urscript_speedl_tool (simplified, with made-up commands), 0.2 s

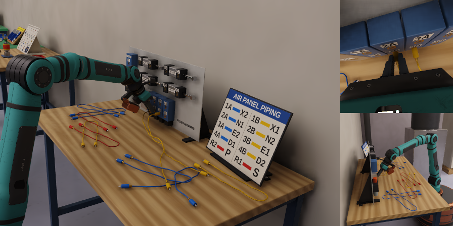R -69 538 1620, 46 83 32, 57 0 -82, 13. Base. Camera 617, 2 32 95, 100 -5 0

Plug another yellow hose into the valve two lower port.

speedl(in_tool([0.001, 0.000, -0.002, 0.00, 0.00, 0.00]), a=5)
rq_move(190)
set_base([0.000, 0.000, 0.00])
